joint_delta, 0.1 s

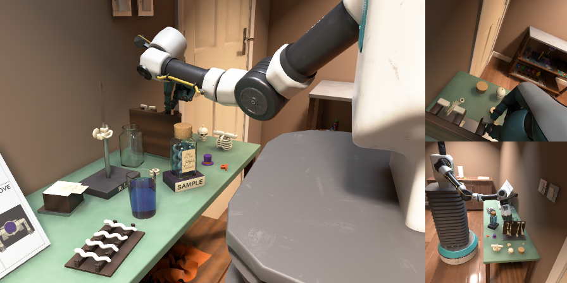R joints 39 29 58 -13 -80 90, 546 -597 157, 29 -5 -96, -16 -99 0, 0, tips 15 36 125, 16 57 125, 7 44 70, -10 40 62, -21 40 56. Torso joints 359. Base. Camera 88 331 427, 31 -89 -34, -94 -34 2

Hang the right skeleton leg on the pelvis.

R485544548559498471500t501508498i501493498m500500497r500500497l500500498 B500500500
